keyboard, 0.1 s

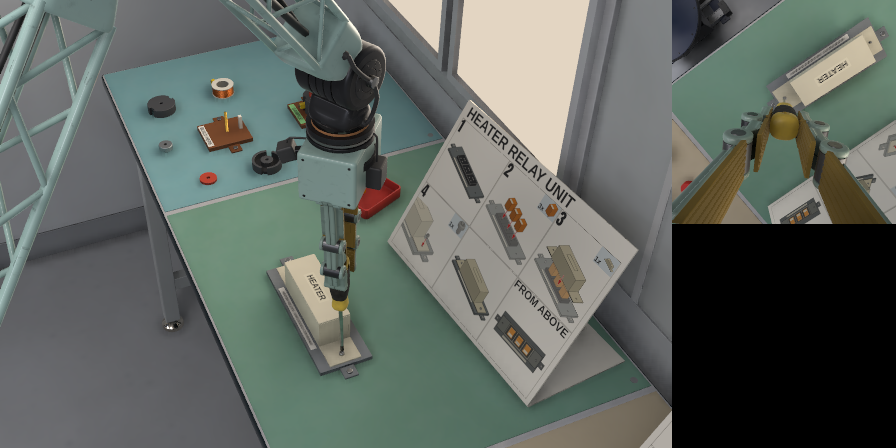R 4 998 1026, 0 100 0, 32 0 95, 31. Base. Camera 1206, 0 67 75, 100 0 0

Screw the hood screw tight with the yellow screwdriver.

> x31
